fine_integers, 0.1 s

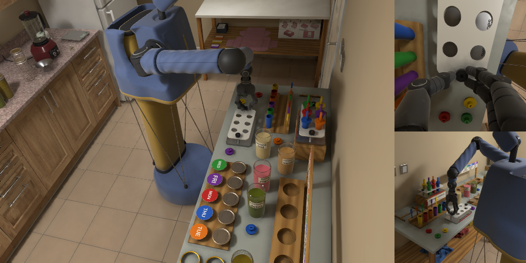R 509 79 92, -1 0 -100, -96 -29 1, 18, tips 0 -20 176, 15 21 178, -15 20 178. Base. Camera 1188 -1379 1397, -44 59 -68, 86 50 -11
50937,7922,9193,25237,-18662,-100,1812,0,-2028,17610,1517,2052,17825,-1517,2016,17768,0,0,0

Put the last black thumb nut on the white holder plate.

50916,7915,8602,25237,-18659,-101,319,0,-583,17037,1517,660,17330,-1517,934,17374,0,3,1
